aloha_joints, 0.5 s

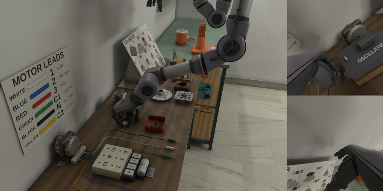R joints 8 -9 136 148 103 -157, 462 -203 391, 13 1 -99, 73 -67 9, 96, tips 15 -12 123, 26 105 124, 5 106 125, -16 106 122, -40 102 103. L joints -2 16 70 23 -33 -10, 432 403 18, 0 1 -100, -100 0 0, 16, tips 15 -30 124, 22 -61 126, 5 -61 125, -11 -41 61, -27 -38 56. Torso joints 644. Base. Camera 126 1180 619, 24 -84 -49, -96 -28 0
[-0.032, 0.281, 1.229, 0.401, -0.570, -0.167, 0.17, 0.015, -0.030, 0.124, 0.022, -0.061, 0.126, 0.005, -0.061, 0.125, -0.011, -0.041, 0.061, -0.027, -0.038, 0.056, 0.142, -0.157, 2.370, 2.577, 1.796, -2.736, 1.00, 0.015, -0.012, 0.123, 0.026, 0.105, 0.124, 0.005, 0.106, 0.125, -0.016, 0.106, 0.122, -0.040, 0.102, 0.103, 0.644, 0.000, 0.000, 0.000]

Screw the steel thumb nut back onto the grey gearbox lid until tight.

[-0.122, 0.236, 1.499, 0.005, -0.772, 0.379, 0.01, 0.017, -0.051, 0.117, 0.021, -0.048, 0.122, 0.005, -0.051, 0.120, -0.011, -0.042, 0.057, -0.027, -0.039, 0.053, 0.143, -0.154, 2.370, 2.579, 1.797, -2.734, 1.00, 0.015, -0.012, 0.123, 0.026, 0.105, 0.124, 0.005, 0.106, 0.125, -0.016, 0.106, 0.122, -0.040, 0.102, 0.103, 0.644, 0.000, 0.000, 0.000]
